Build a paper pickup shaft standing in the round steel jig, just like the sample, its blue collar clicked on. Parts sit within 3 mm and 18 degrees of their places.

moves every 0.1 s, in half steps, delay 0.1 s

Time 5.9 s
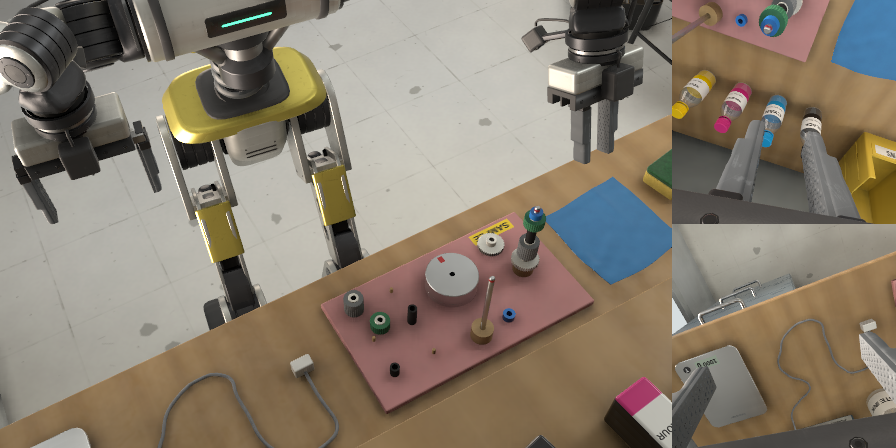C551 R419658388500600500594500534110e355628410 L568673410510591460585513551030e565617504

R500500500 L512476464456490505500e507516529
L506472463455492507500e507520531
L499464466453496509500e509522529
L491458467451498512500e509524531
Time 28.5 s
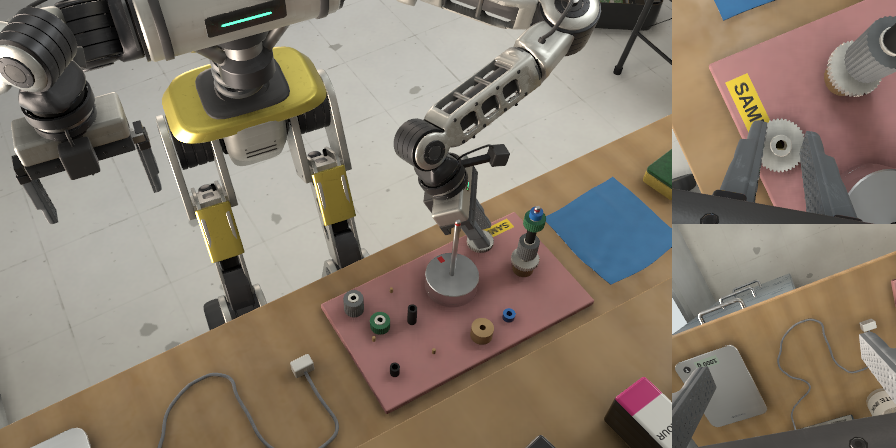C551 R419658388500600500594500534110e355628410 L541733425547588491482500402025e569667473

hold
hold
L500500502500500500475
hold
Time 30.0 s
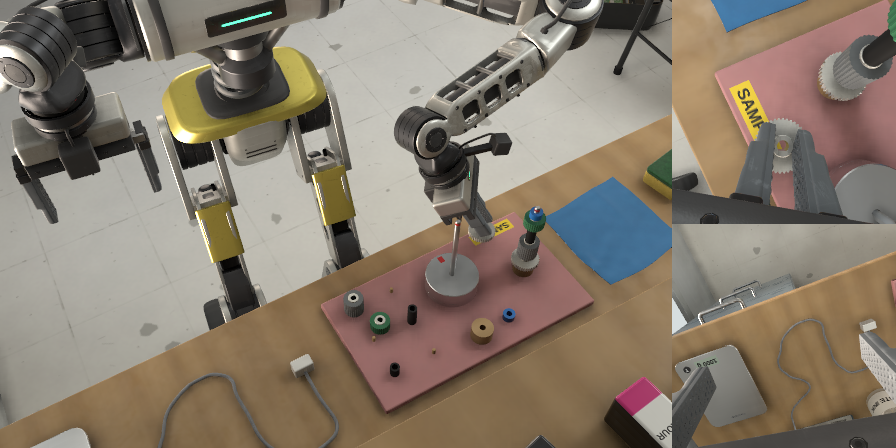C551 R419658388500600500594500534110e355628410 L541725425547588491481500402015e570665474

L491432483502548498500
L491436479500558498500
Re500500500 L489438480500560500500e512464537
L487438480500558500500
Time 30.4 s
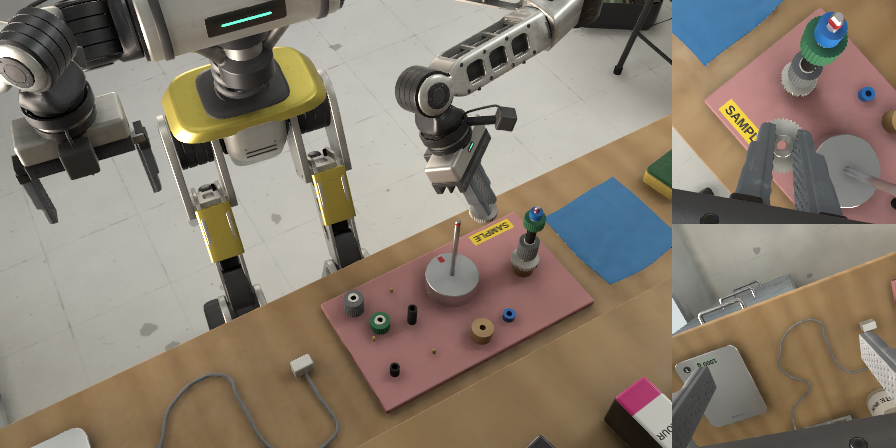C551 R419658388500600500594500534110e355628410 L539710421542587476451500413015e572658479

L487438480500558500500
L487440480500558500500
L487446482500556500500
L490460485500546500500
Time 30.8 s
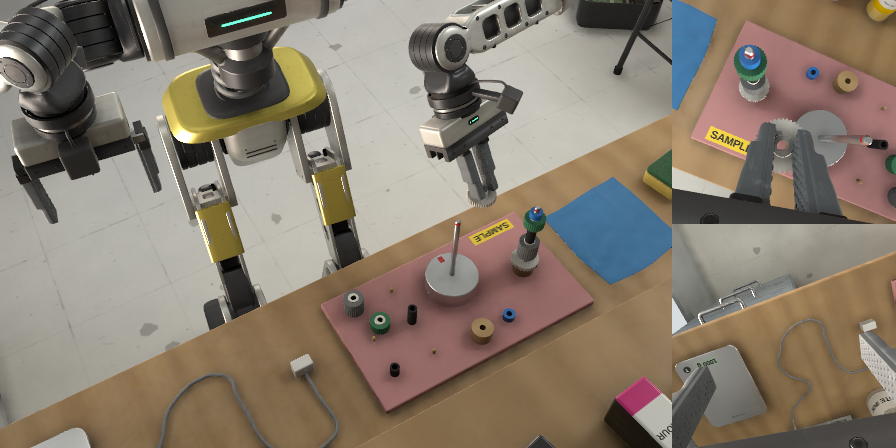C551 R419658388500600500594500534110e355628410 L536696417528587460418500442015e574652487

L493476491500534500500
L495488495500518500500
hold
hold
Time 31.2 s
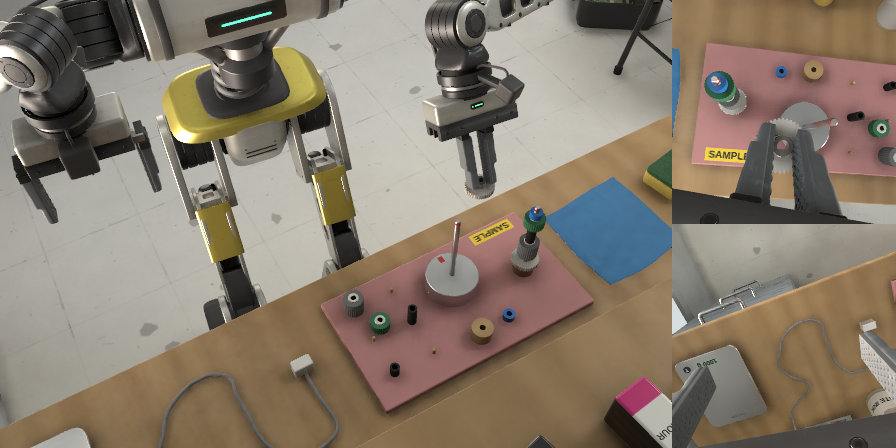C551 R419658388500600500594500534110e355628410 L534690415517587454406500466015e575651491

hold
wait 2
L487502484
L475502468
L469504456
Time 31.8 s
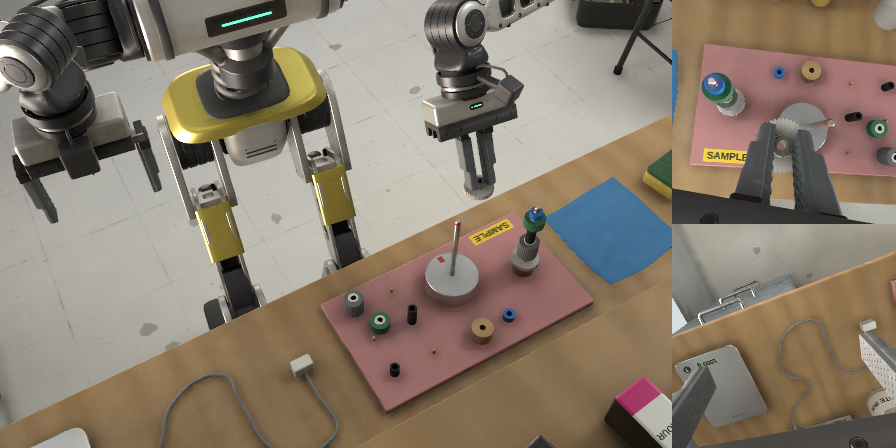C551 R419658388500600500594500534110e355628410 L533690413517587454406500466015e575651489

L468506454e483490442
L477510467
L487514484
L495512495
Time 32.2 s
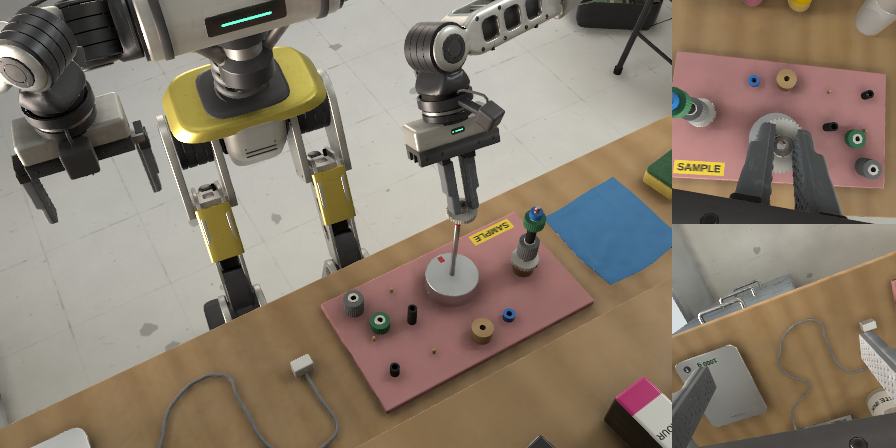C551 R419658388500600500594500534110e355628410 L527691405517588455406500465015e571649477

hold
hold
hold
hold
L500504500
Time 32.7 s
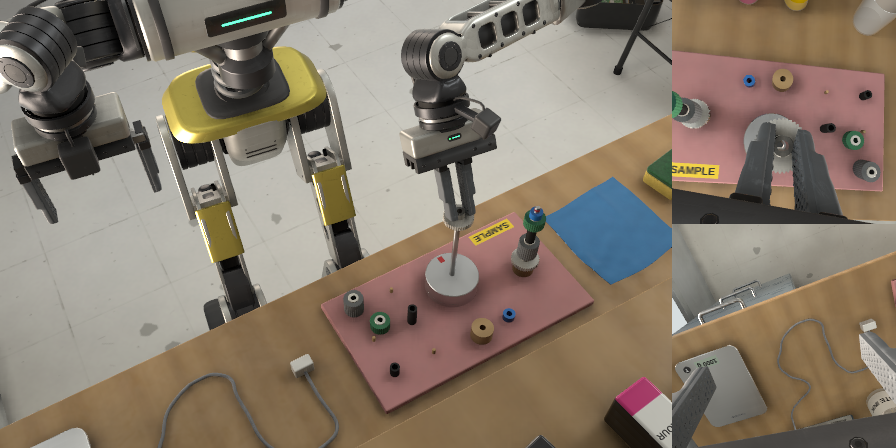C551 R419658388500600500594500534110e355628410 L526693404517587454406500466015e571650476

L500506500
L500508500
L500510500
L500512500
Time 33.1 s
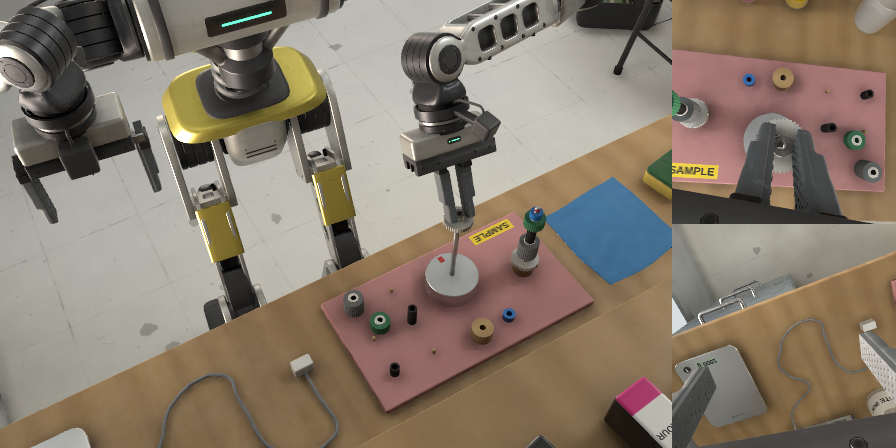C551 R419658388500600500594500534110e355628410 L526694404517587454406500466015e571650476

L500508500
hold
hold
L500520500
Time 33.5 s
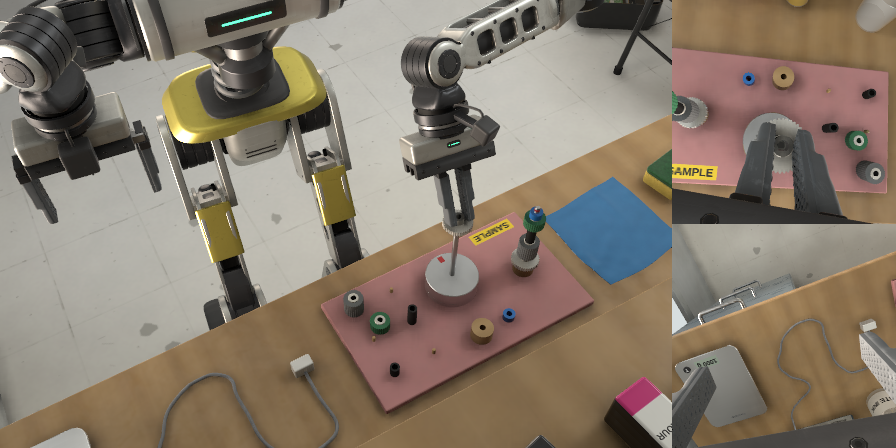C551 R419658388500600500594500534110e355628410 L526695404517587454406500466015e571651476

L500542500
L500554500
L500558500
L500558500
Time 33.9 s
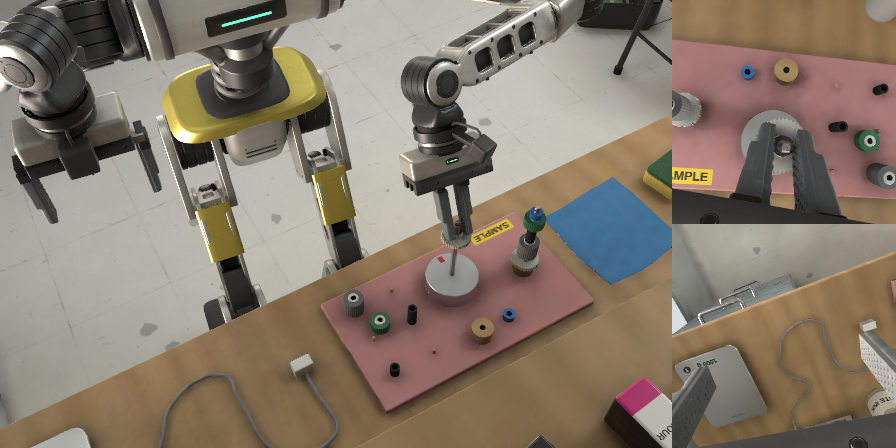C551 R419658388500600500594500534110e355628410 L526705404517587455406500466015e571655476

L500558500
L500558500
L500558500e497518496
L500552500
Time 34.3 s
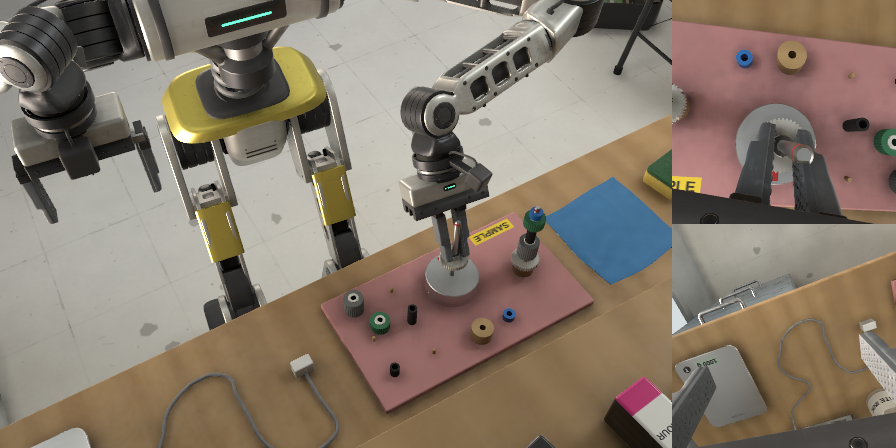C551 R419658388500600500594500534110e355628410 L526718404517587455406500466015e571661476

L498542500
L498526500
L500512500
hold
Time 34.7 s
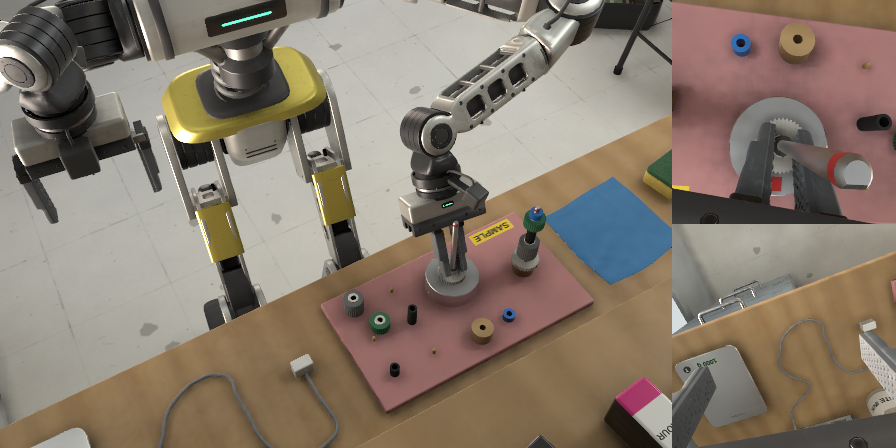C551 R419658388500600500594500534110e355628410 L526726404517587454406500466015e571664475

L500502500500500502517
hold
L500500500
hold
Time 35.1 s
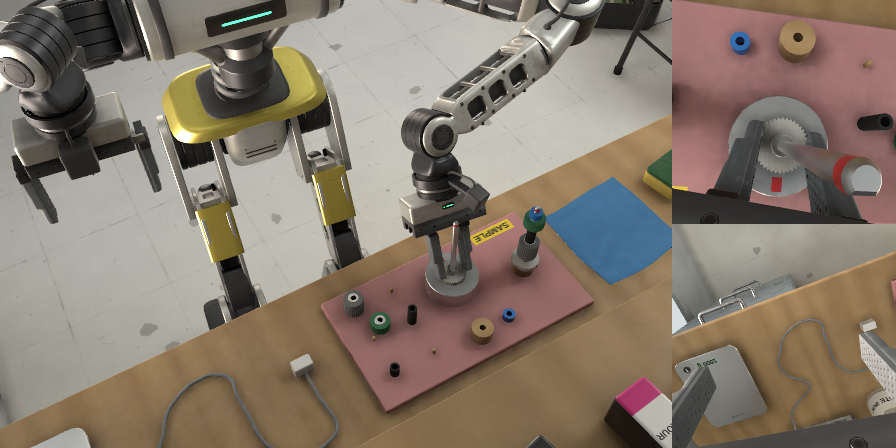C551 R419658388500600500594500534110e355628410 L526726404516588455406500466032e571664475

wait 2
L500472500500500500515
L500442500
L498420500
L496408499
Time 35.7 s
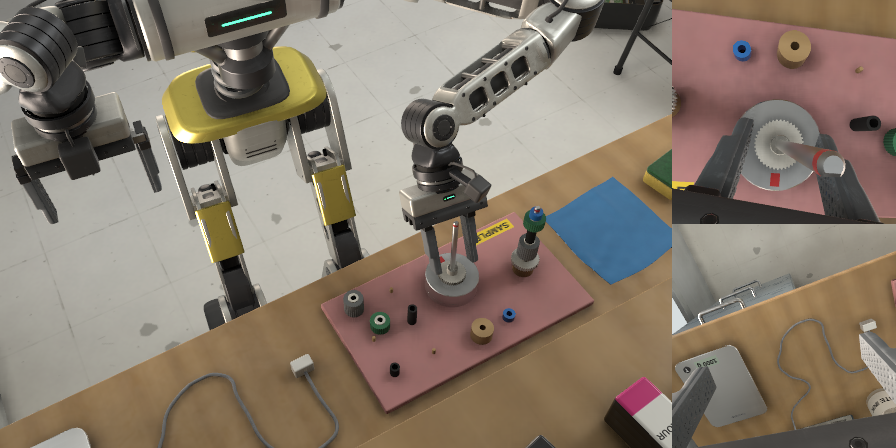C551 R419658388500600500594500534110e355628410 L526720404516587454406499466047e571662476

Re502500500 L491400497e496452490
L483404495500496500500e488450478
L458428488500490498500e476460449
L432462482500486500500
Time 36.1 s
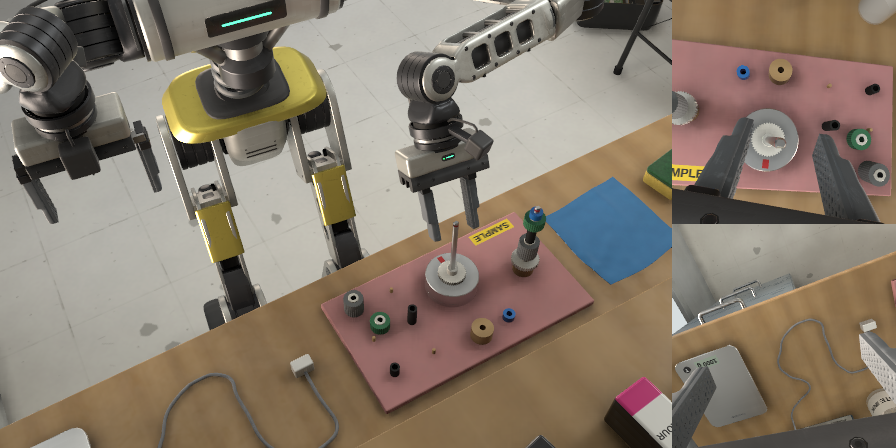C551 R419658388500600500594500534110e355628410 L524699403517587454406499465047e571652474

L424510480500486500500
L426548479500486500500
L432570480500486500500
L435576484500486500500
